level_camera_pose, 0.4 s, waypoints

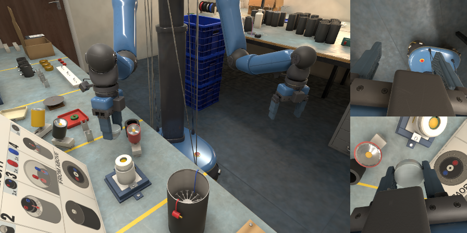R -195 414 539, 0 99 -11, -28 -11 -95, 48. L 421 467 707, 0 100 0, -99 0 -13, 94. Base. Camera 560, 0 56 83, 100 1 0
R451603385500599489472489405048 L605617427500600500401500487094 B500500500

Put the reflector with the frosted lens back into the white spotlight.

R460603367500600499472499404045
